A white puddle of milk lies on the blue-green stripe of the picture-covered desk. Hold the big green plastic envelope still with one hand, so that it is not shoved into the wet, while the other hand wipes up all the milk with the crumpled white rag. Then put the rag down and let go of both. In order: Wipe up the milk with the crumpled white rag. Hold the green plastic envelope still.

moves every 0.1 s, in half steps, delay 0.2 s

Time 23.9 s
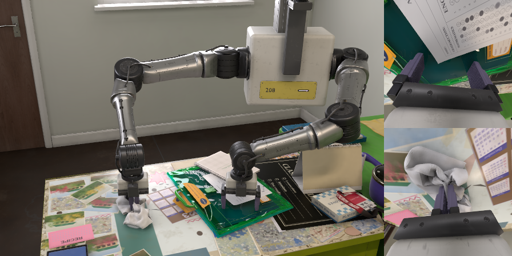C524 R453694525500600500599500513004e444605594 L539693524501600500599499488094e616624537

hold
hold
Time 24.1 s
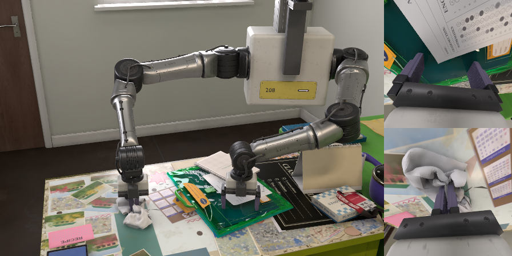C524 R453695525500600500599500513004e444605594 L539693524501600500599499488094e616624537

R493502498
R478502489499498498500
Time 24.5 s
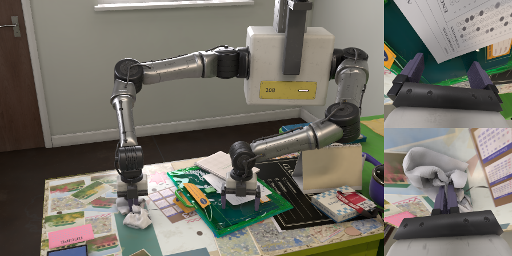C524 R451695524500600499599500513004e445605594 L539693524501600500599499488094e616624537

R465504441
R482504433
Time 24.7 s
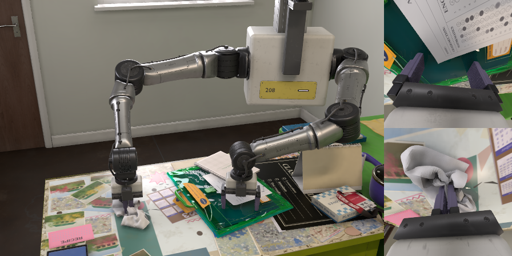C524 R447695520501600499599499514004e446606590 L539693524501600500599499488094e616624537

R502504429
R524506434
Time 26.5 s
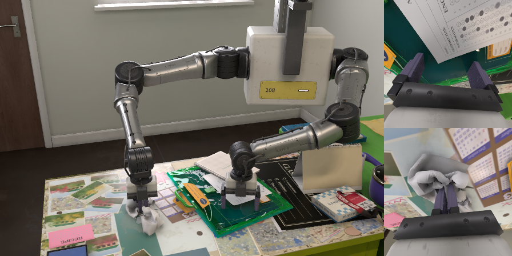C524 R457696525501600500599499514004e445607594 L539693524501600500599499488094e616624537

R448506454
R465506441
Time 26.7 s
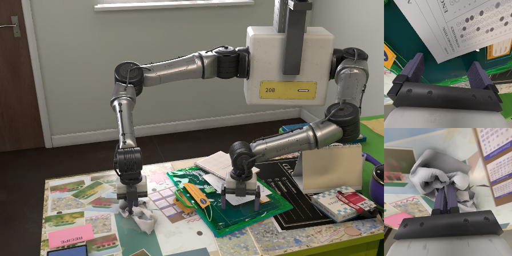C524 R449696522501600500599499514004e445608592 L539693524501600500599499488094e616624537

R486506432
R511506430
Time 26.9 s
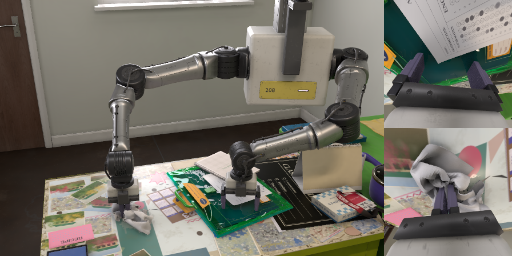C524 R445696516501600500599499514004e448610587 L539693524501600500599499488094e616624537

R534506437
R554506449
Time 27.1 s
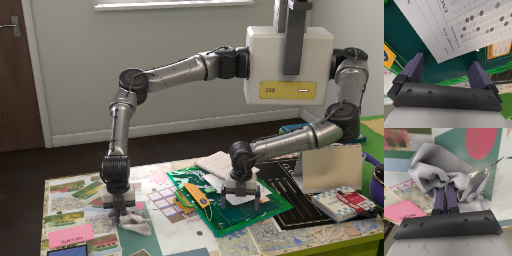C524 R445696508501600500599499514004e452612580 L539693524501600500599499488094e616624537

R567506469
R576506493
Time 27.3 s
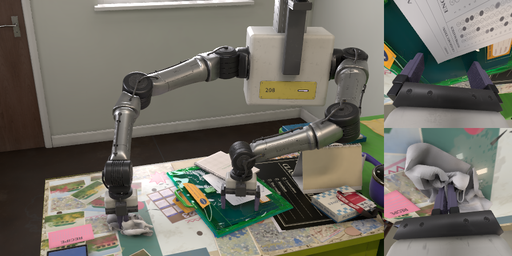C524 R450696502500600500599500514004e455613575 L539693524501600500599499488094e616624537

R573506518
R564506541
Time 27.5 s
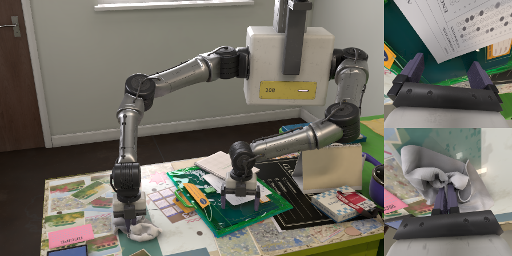C524 R458695500500600500599500514004e456612573 L539693524501600500599499488094e616624537

R549506561 L504512502
R527506573
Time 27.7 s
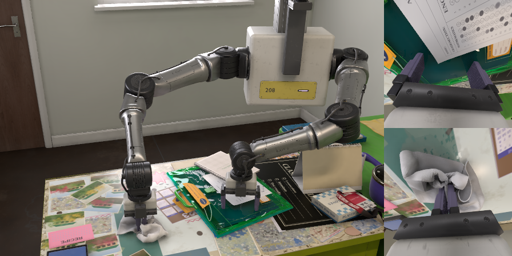C524 R465695504500600500599500514004e455611576 L539693524501600500599499488094e616624537

R502508576
R476508573
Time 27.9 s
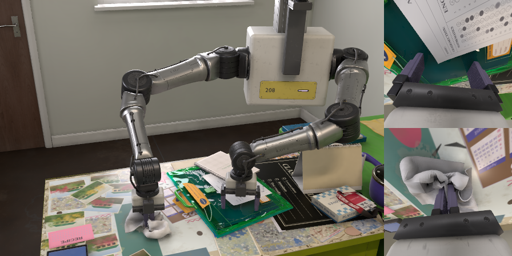C524 R468695510500600499599500514004e451610581 L539693524501600500599499488094e616624537

R453508560
R437508540
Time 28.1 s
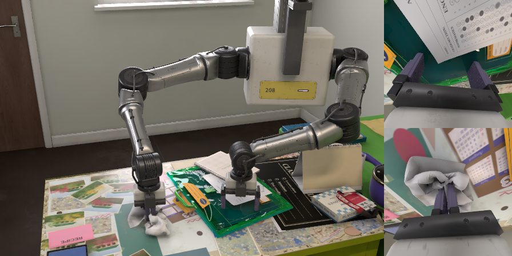C524 R466696517500600499599500514004e448610587 L539693524501600500599499488094e616624537

R432508514
R435508486
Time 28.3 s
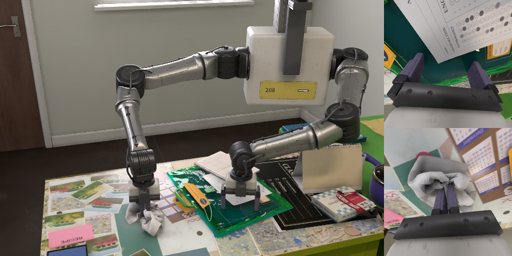C524 R459696521501600500599499514004e446609592 L539693524501600500599499488094e616624537

R448508460
R469506443
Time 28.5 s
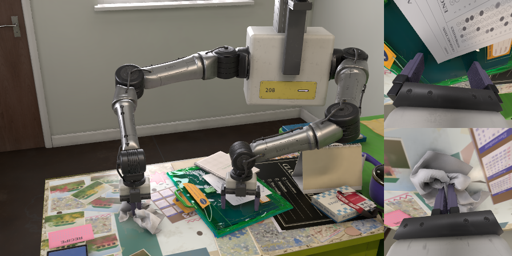C524 R452696520501600500599499514004e446610591 L539693524501600500599499488094e616624537

R497506436
R525506439
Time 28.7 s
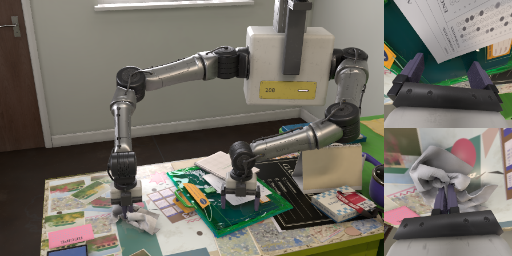C524 R448696514501600500599499514004e449612586 L539693524501600500599499488094e616624537

R551506454
R568506479
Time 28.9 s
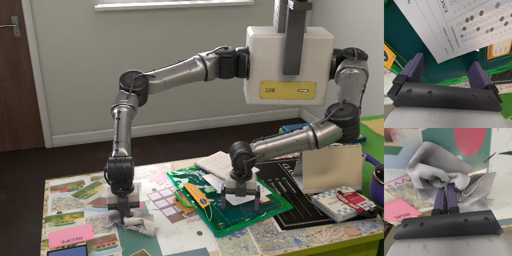C524 R450696507501600500599499514004e452613580 L539693524501600500599499488094e616624537

R570506508
R561506538
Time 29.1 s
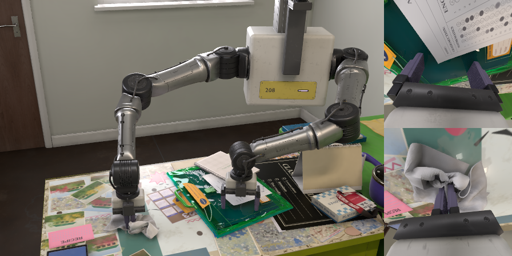C524 R454696504500600500599500514004e453613578 L539693524501600500599499488094e616624537

R539506561
R509508572
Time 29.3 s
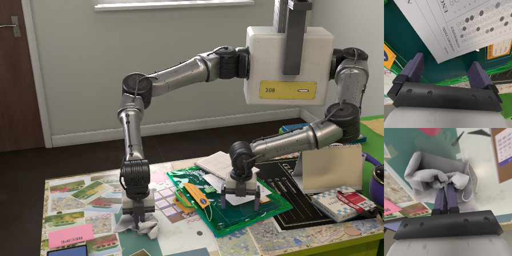C524 R463696506500600500599500514004e452613579 L539693524501600500599499488094e616624537

R478508566
R451508547
